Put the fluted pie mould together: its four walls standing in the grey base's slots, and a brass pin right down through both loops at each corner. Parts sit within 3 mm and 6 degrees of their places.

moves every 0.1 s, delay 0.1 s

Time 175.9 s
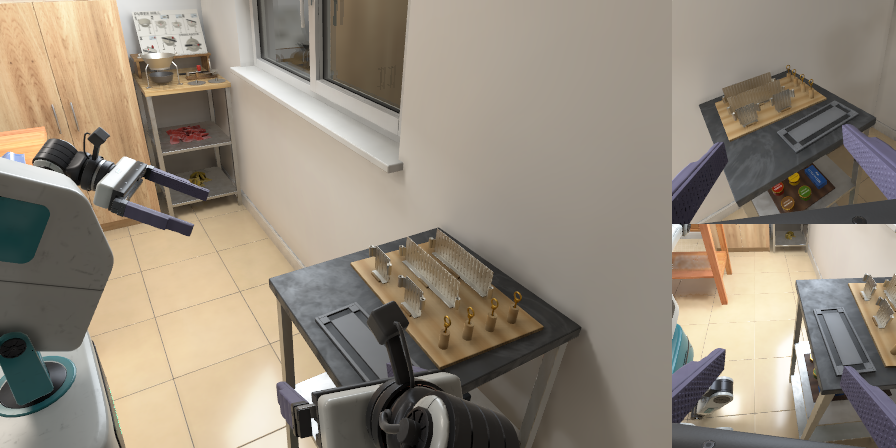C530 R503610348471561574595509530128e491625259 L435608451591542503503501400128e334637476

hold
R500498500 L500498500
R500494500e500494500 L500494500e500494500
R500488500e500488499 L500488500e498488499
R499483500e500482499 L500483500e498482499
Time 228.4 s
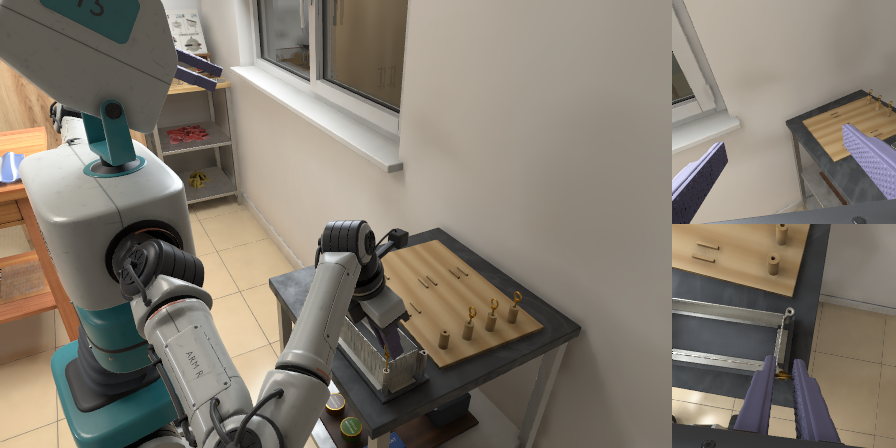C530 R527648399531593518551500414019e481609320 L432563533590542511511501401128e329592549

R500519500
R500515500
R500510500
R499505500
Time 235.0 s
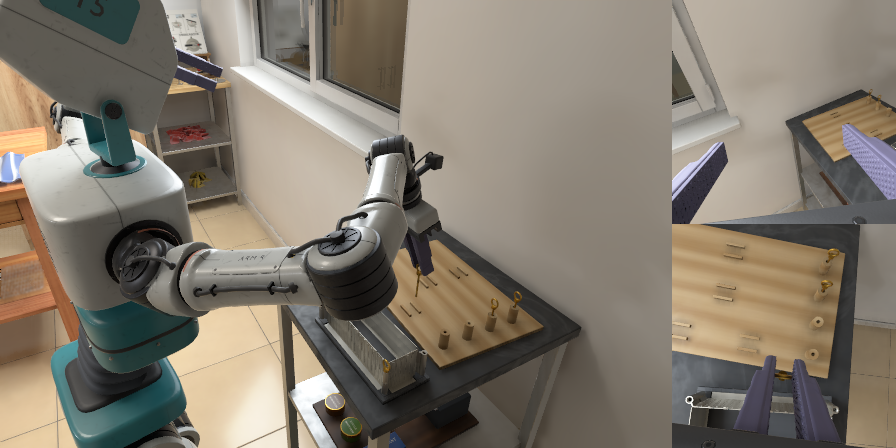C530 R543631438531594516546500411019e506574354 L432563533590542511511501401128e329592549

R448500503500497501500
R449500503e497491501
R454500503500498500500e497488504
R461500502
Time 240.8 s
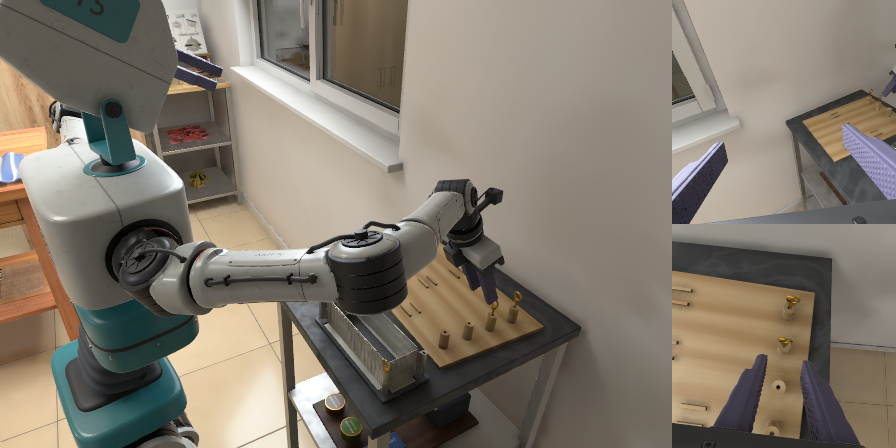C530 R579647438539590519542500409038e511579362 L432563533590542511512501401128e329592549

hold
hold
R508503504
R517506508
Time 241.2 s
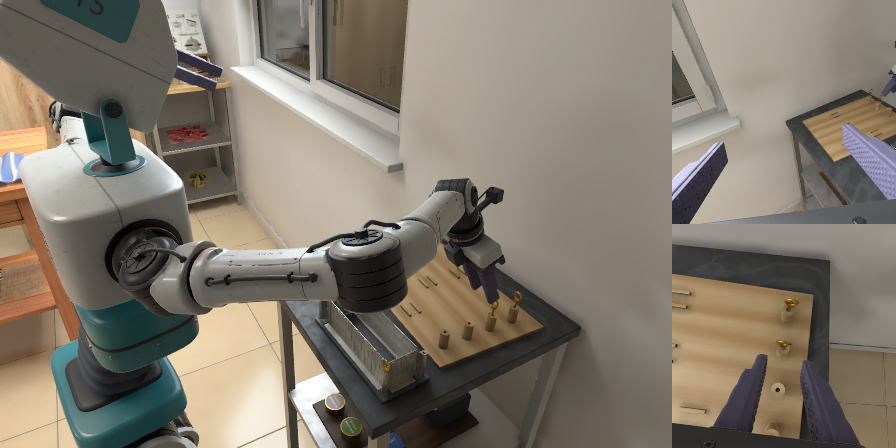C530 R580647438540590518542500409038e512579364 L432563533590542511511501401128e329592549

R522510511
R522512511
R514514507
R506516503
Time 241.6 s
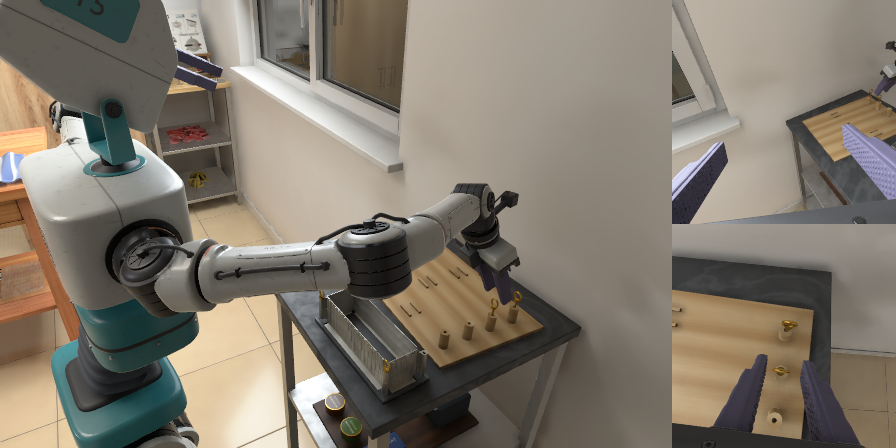C530 R588651442539590518542500409038e514581371 L432563533590542511512501401128e329592549

R502514500
R500510499
R500506500
hold
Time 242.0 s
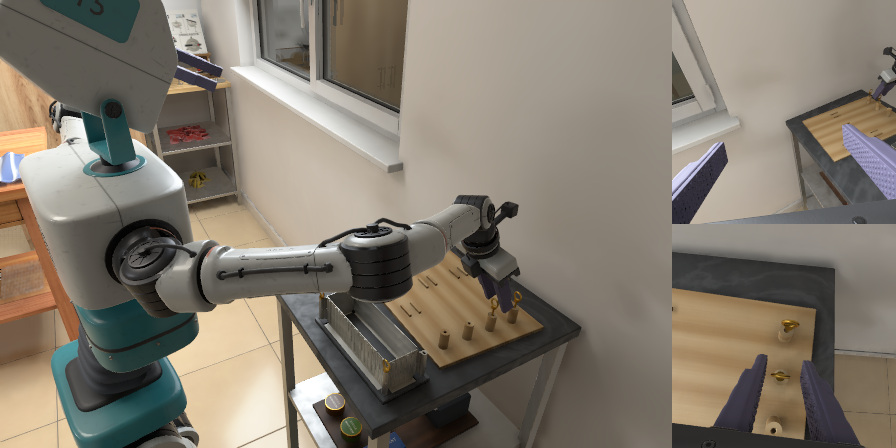C530 R589657442540590518542500409038e515584373 L432563533590542511511501401128e329592549

hold
R499499500500500500462
hold
hold
hold
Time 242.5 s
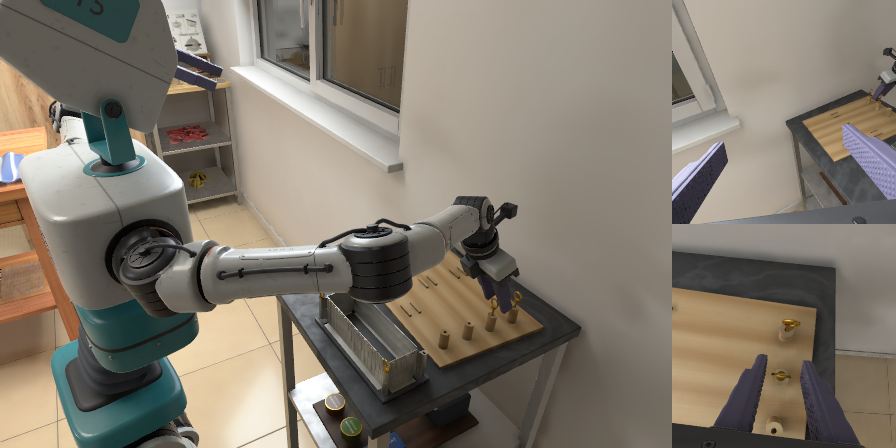C530 R589657443540590518542500409027e515584373 L432563533590542511511501401128e329592549

hold
hold
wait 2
R500488500
R500474500
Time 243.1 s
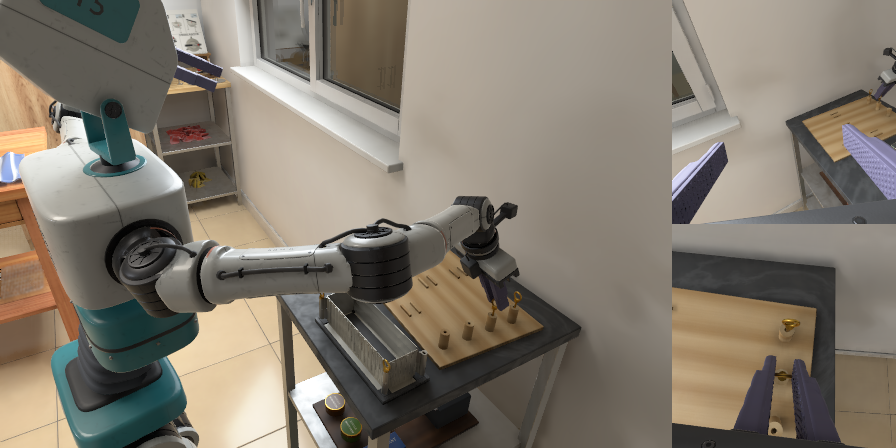C530 R589657442540590518542500409019e515584373 L432563533590542511512501401128e329592549

R500466500e497485501
R500464499
R496463497
R490464493500499500500
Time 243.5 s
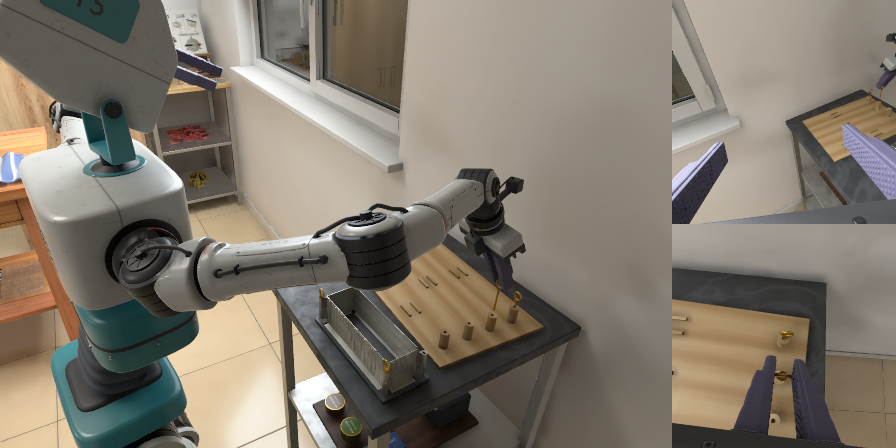C530 R589641442540590518542500409019e514578372 L432563533590542511512501401128e329592549

R477474482500498500500
R466486473500497500500
R460495468500497500500
R458500467500497501500
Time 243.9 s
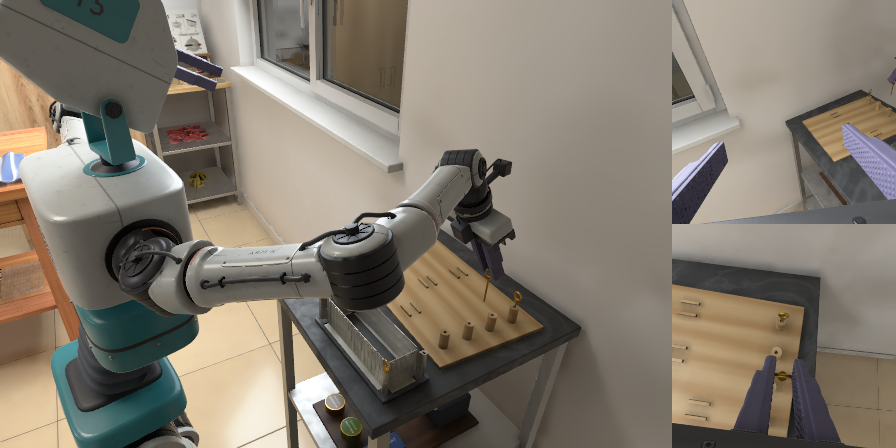C530 R577631433540589520545500411019e510575360 L432563533590542511511501401128e329592549

R457502467500497501500e480515456
R458502468499497501500
R461501470499497501500
R467501474500498501500
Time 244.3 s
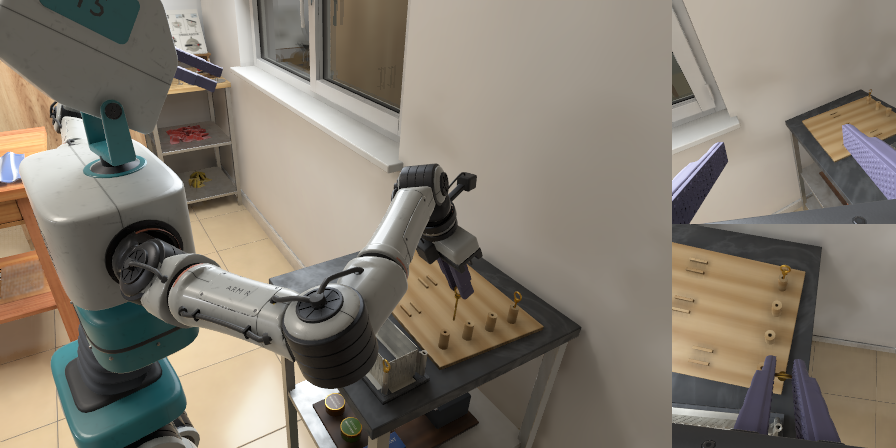C530 R559632419540589522549500413019e501583340 L432563533590542511511501401128e329592549

R476501482500498502500
R485501489
R493501495
R498501498
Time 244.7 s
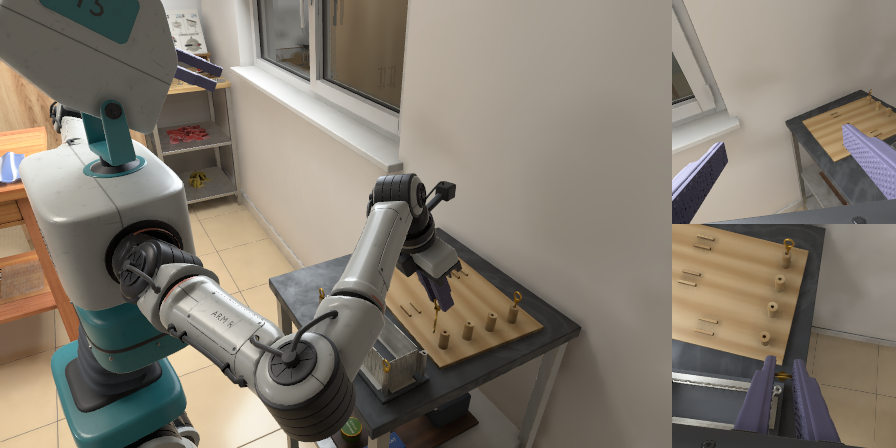C530 R549632412538590523551500414019e494591330 L432563533590542511511501401128e329592549

hold
hold
R495506497
R490512494
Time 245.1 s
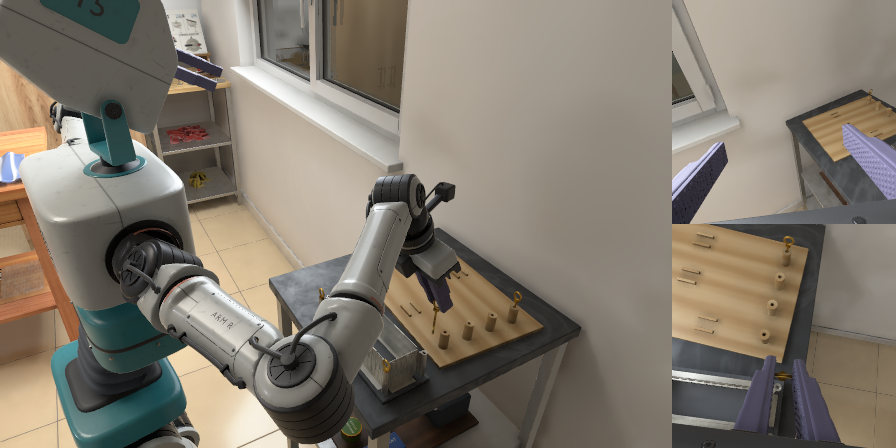C530 R549632412538590523551500414019e494592330 L432563533590542511511501401128e329592549

R492516495
R496516497
R499516499
R499515500
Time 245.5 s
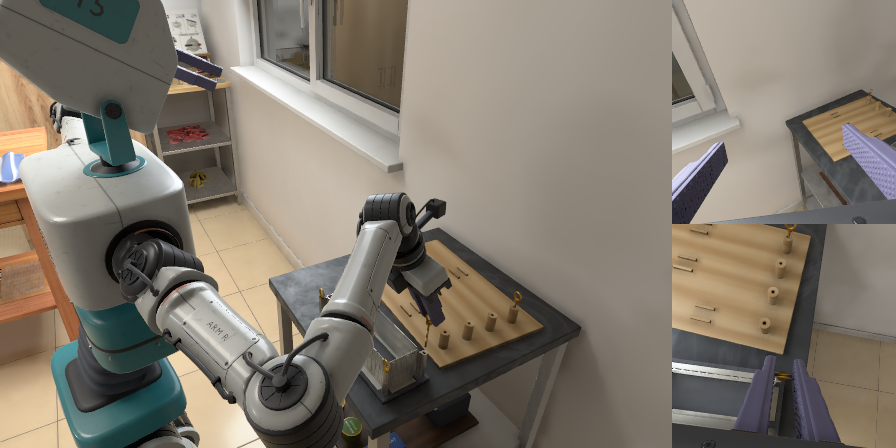C530 R546639410538590523551500414019e492596328 L432563533590542511511501401128e329592549

R500516500
R500518500
R500520500
R500520500
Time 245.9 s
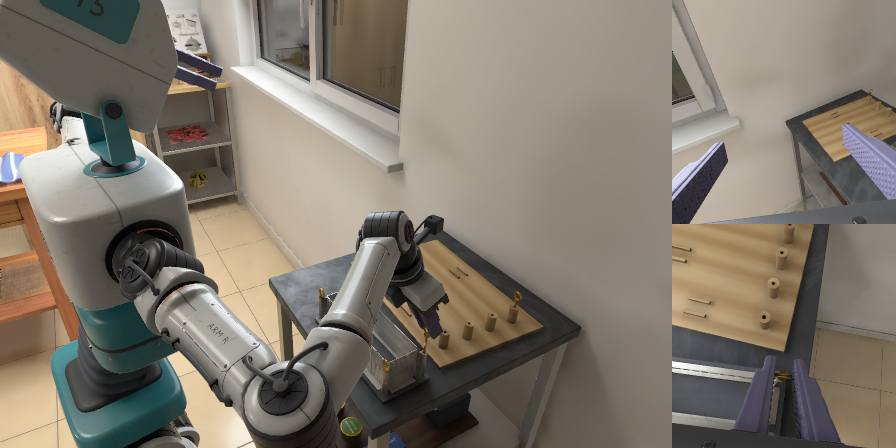C530 R546647410538590523551500414019e491598327 L432563533590542511511501401128e329592549

R500519500
R500517500
R500513500
R499509500
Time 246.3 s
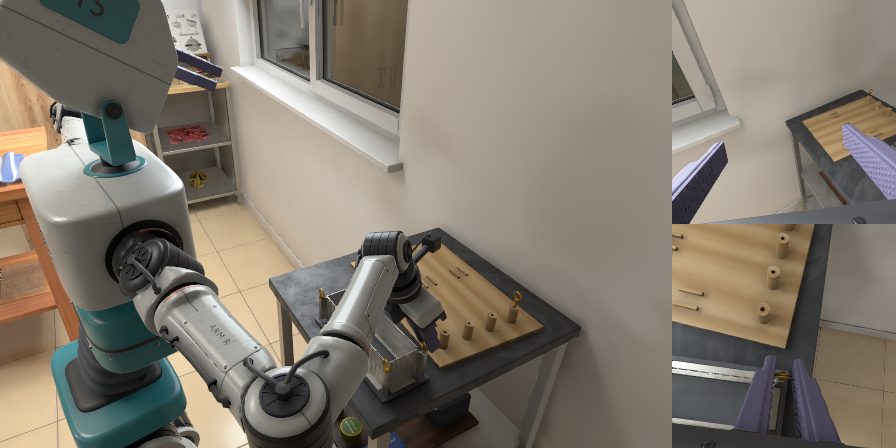C530 R546655410538590523551500414019e490599326 L432563533590542511511501401128e329592549

hold
hold
R500502500
hold
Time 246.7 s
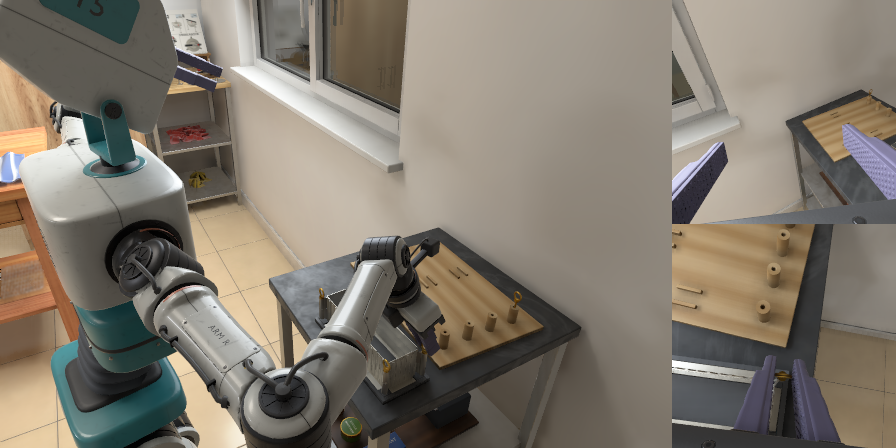C530 R546656410538590523551500414019e490599326 L432563533590542511511501401128e329592549

hold
R500500500500500500500
hold
hold
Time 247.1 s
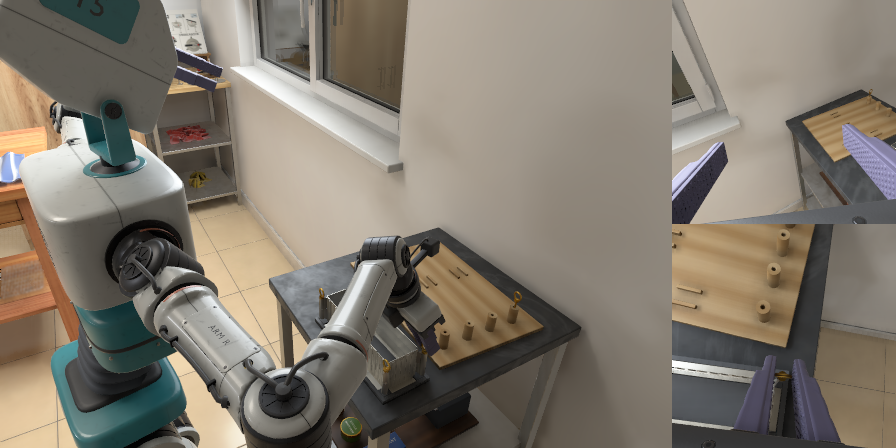C530 R546656410538590523551500414019e490599326 L432563533590542511512501401128e329592549

hold
R500500500500500500516
hold
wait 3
R501490500
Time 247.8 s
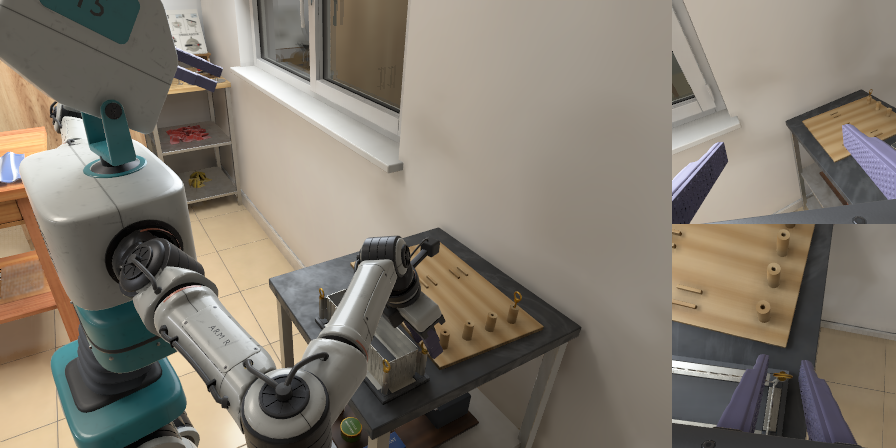C530 R546656410538590523551500414035e490599326 L432563533590542511511501401128e329592549

R502478501
R513476510500501499500
R527481520500502499500
R537490528501502498500
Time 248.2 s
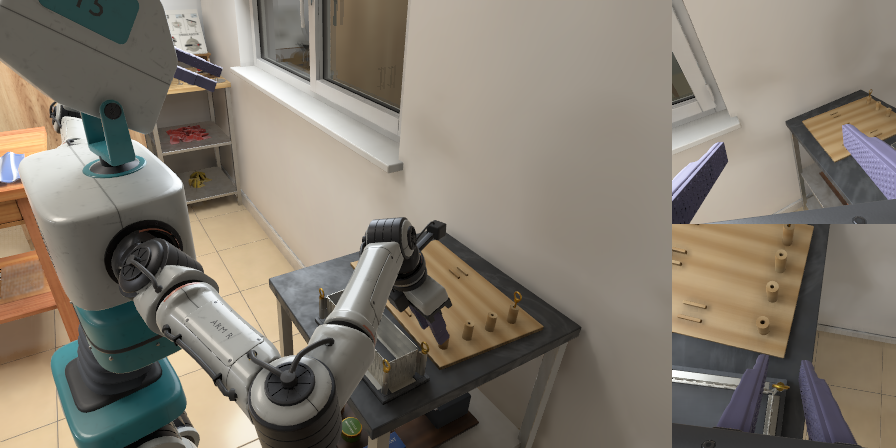C530 R550648413539589523550500413035e492597328 L432563533590542511512501401128e329592549

R541497531501502497500
R543500531501503497500e524478537
R544500532502503497503e522479540
R544500532502503497500
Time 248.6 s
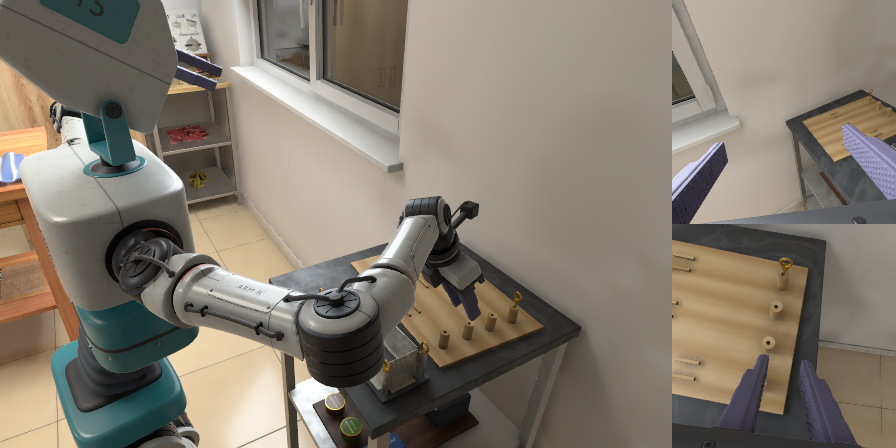C530 R568646426542588522546500411035e504586343 L432563533590542511512501401128e329592549

R543500531502503497500
R539501529501502497500
R535500526501502497500
R526500519
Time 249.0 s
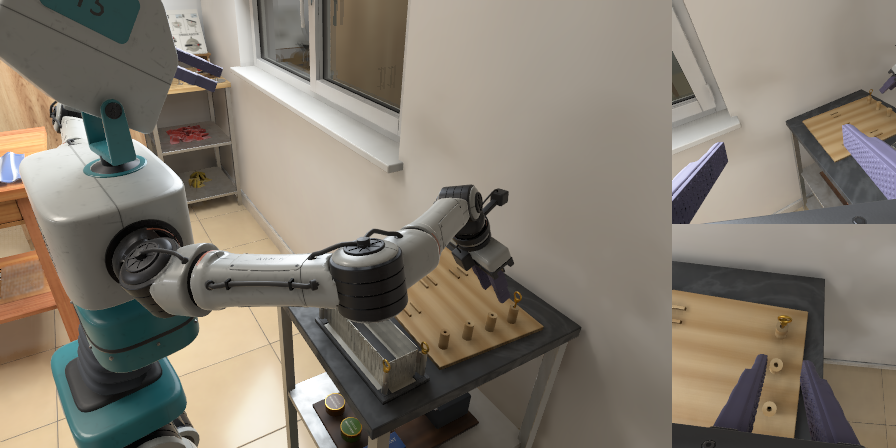C530 R586646440546586522543500410038e512581362 L432563533590542511512501401128e329592549

R517500511501501498500
R509500505
hold
hold
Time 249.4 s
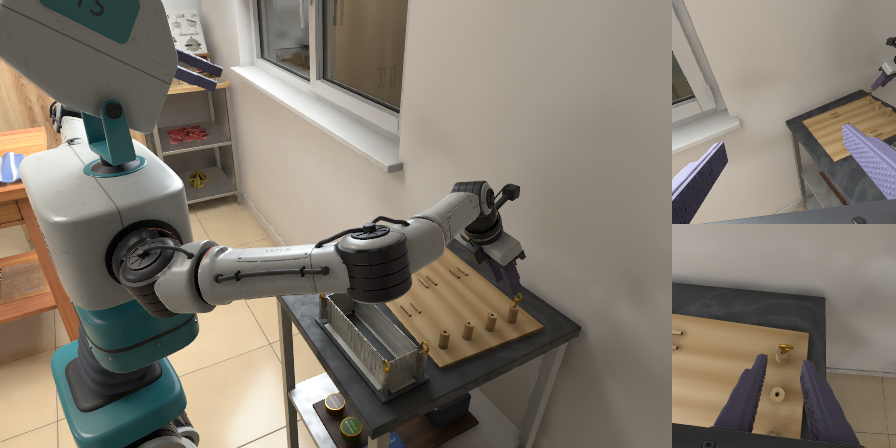C530 R593646444548585522542500409038e514582371 L432563533590542511512501401128e329592549

R509503504
R518506508
R521511511
R521512510
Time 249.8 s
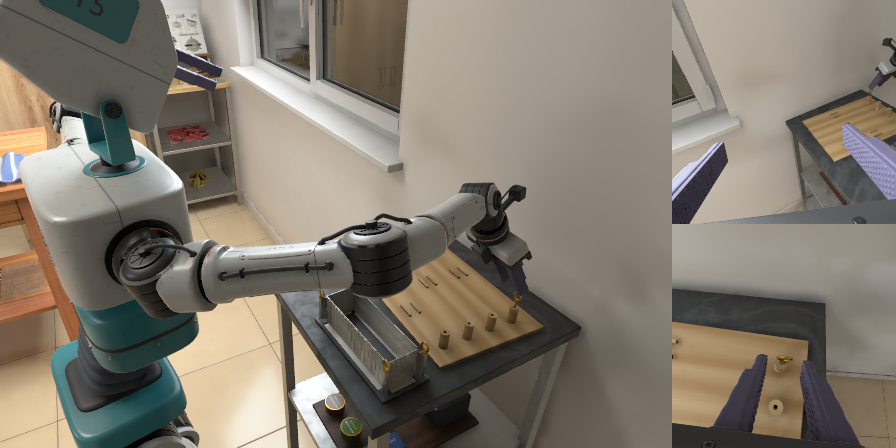C530 R598648447548585522542500409038e515583375 L432563533590542511512501401128e329592549

R514514506
R506515503
R502514501
R500511499
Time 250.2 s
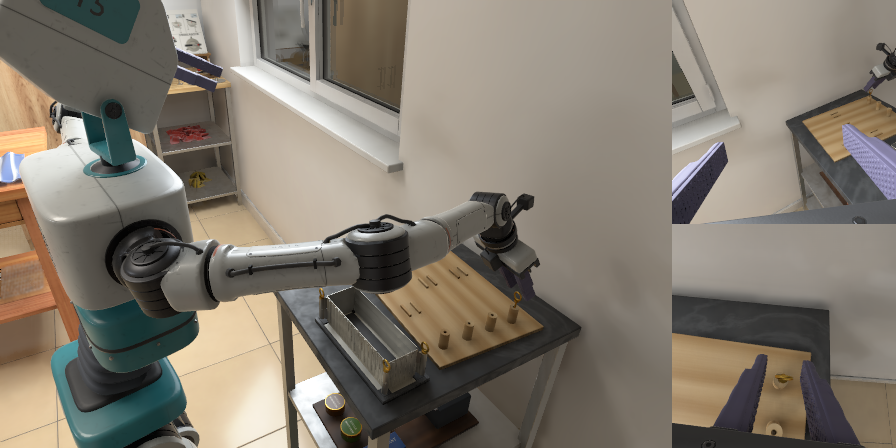C530 R603655449547585522542500409038e517588383 L432563533590542511512501401128e329592549

R500505499e499498499
hold
hold
R500500501500500500462
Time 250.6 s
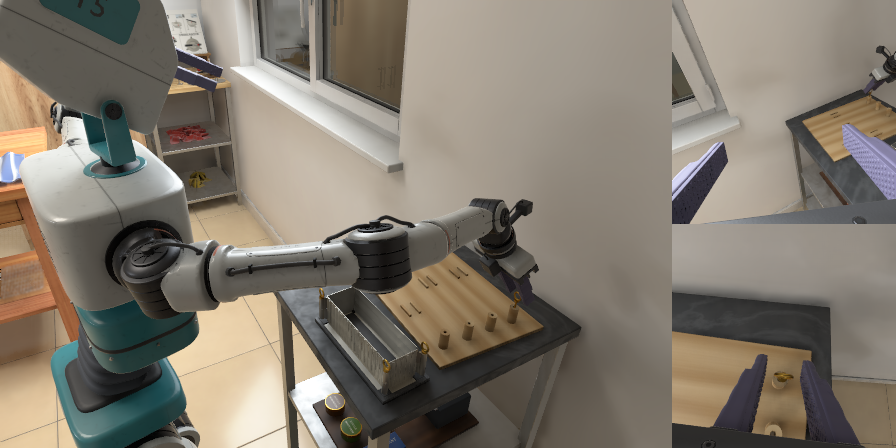C530 R603657449548585522542500409038e517588383 L432563533590542511511501401128e330593549

R500501500
hold
hold
R500500500
hold
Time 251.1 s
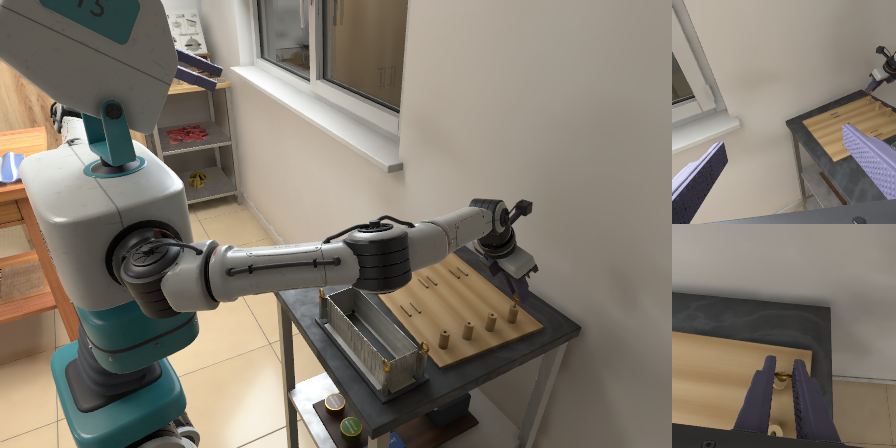C530 R603657449548585522542500409019e517588383 L432563533590542511511501401128e330592549

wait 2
R500487500
R500474500
R500466500
R499463500
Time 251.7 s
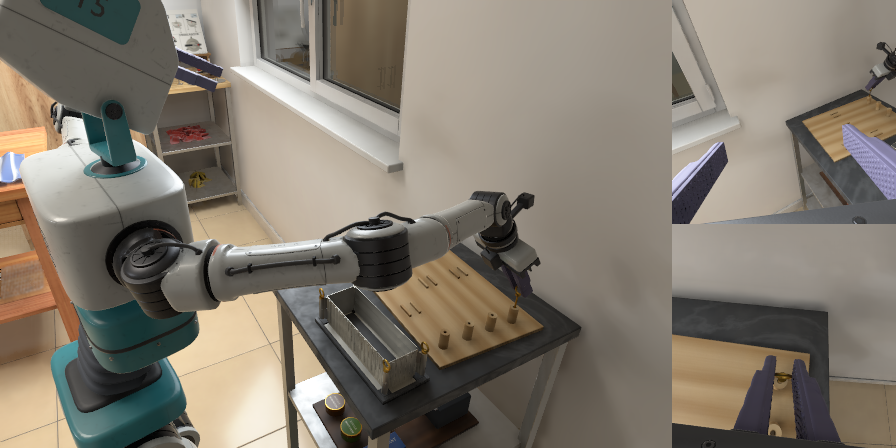C530 R603651449548585522542500409019e516586382 L432563533590542511511501401128e330592549

R494462500
R486465500
R471474500500499500500
R457485499500498500500
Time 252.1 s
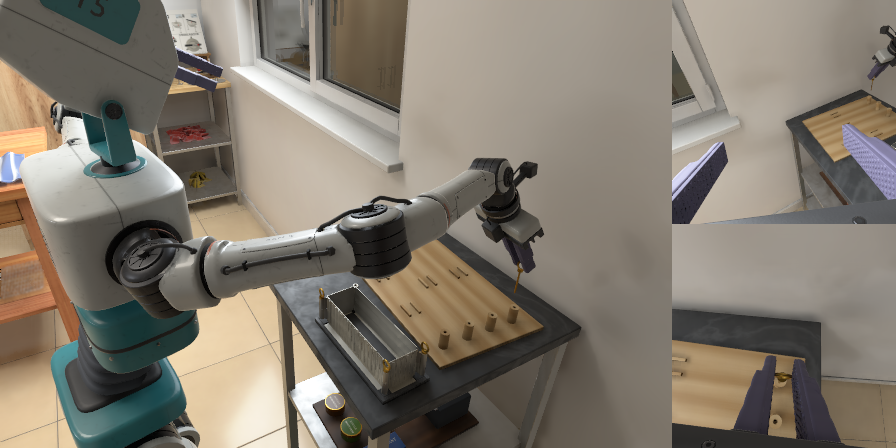C530 R600635449548585522542500409019e515579380 L432563533590542511511501401128e330593549

R449494498499498501500
R446499499499498502500e491491472
R446500500500497501500e491493474
R445500499
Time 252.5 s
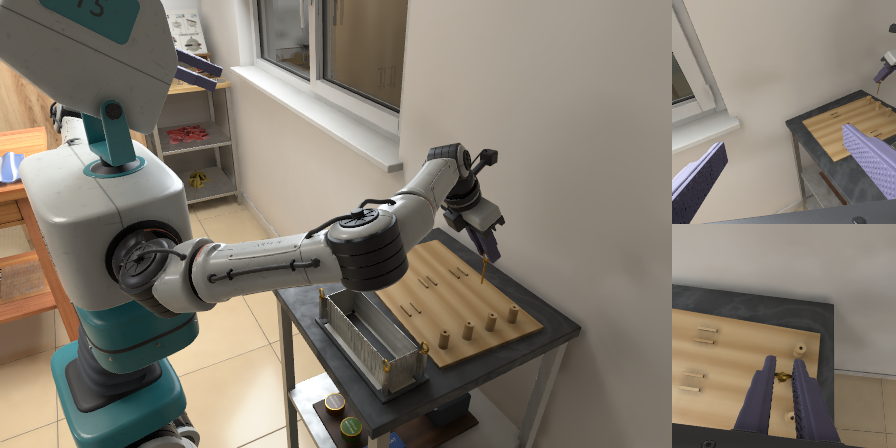C530 R579631449548585523545500410019e511574367 L432563533590542511511501401128e329592549

R445500499499498502500
R445500499499498502500
R445501499499498502500
R446500499500498501500e494494491
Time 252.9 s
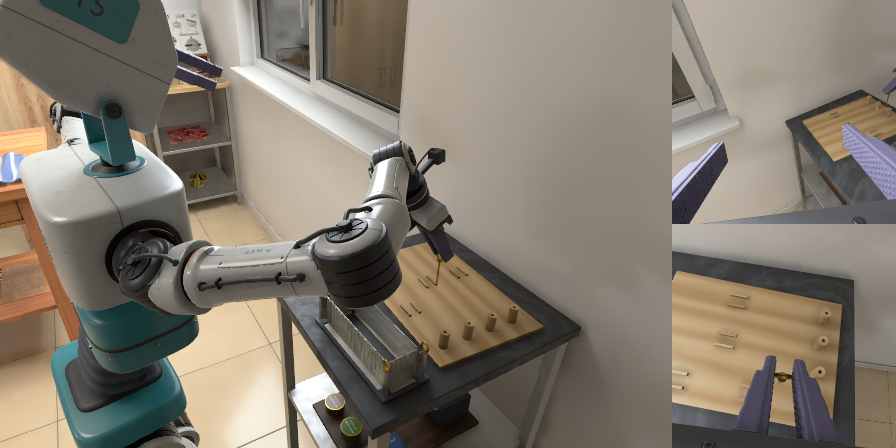C530 R555630448547585525548499412019e508573358 L432563533590542511511501401128e329592549

R451500499500498501500
R457500500499498502500
R469501500
R481501500499499501500
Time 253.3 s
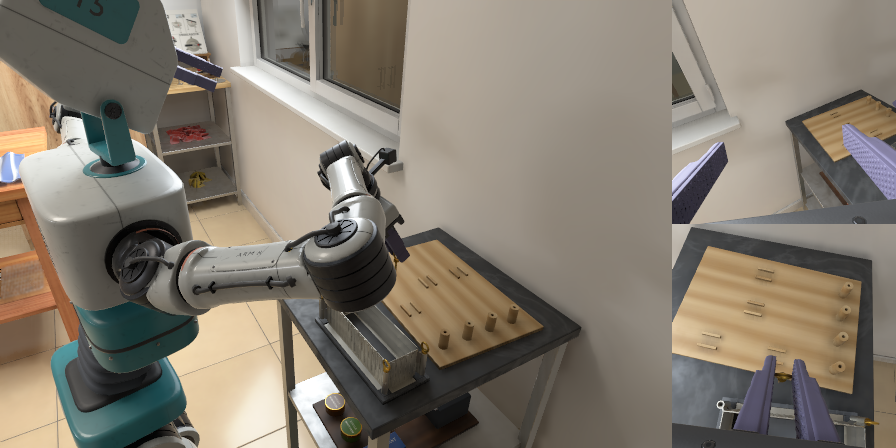C530 R533630448546585526550500413019e506571355 L432563533590542511511501401128e329592549

R491500500
hold
hold
hold
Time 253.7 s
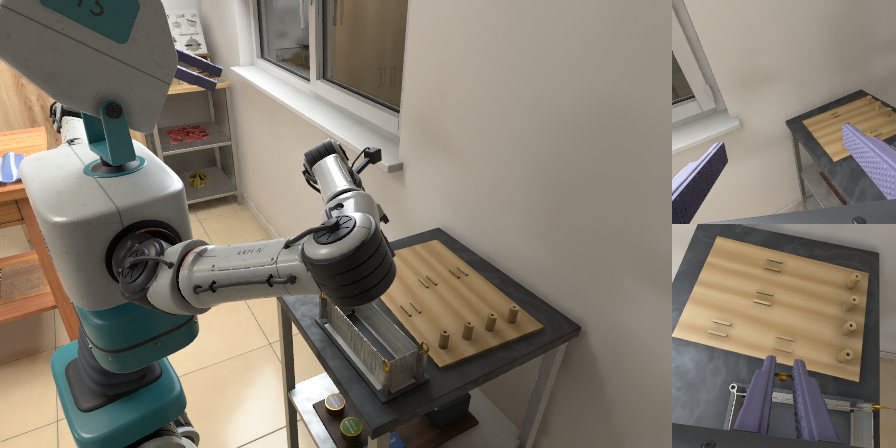C530 R528630448545586526551499414019e506570356 L432563533590542511511501401128e329592549

R492503510
R483505519
R479505523
R478507523e502486530
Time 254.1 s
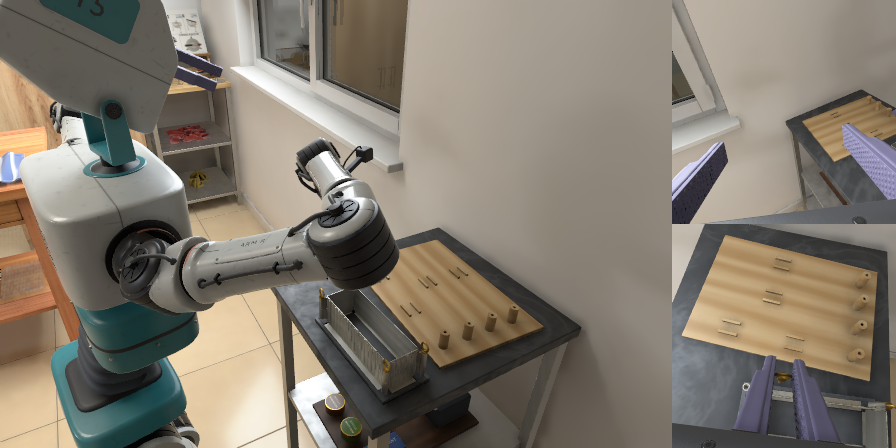C530 R523631453545586525551499414019e507568361 L432563533590542511512501401128e329592549

R481510520
R486514515
R492516508
R498517503
